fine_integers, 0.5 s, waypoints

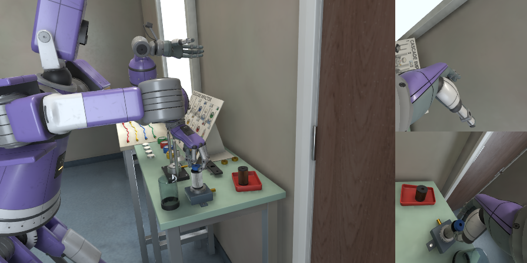R 441 58 118, 0 0 -100, 72 -69 0, 33, tips 15 22 124, 23 70 125, 6 70 125, -10 41 60. L 483 401 498, 94 -33 3, -32 -90 28, 96, tips 15 12 123, 21 -106 124, 4 -106 125, -13 -107 122. Base. Camera 442 -757 473, 1 96 -28, 100 -4 -8
44141,5751,11841,28896,12305,-48,3277,1464,2205,12390,2348,6969,12493,618,6996,12504,-991,4131,6008,48292,40051,49822,19227,-476,18960,9600,1504,1196,12309,2110,-10564,12424,396,-10617,12530,-1255,-10692,12153,0,0,0

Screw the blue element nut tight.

44147,5741,11907,18819,25183,55,3417,1476,2113,12375,2348,7118,12493,618,7135,12498,-992,4058,6636,48230,40026,49912,19265,-462,18931,9600,1501,1196,12309,2112,-10563,12425,396,-10616,12531,-1257,-10692,12153,27,50,1
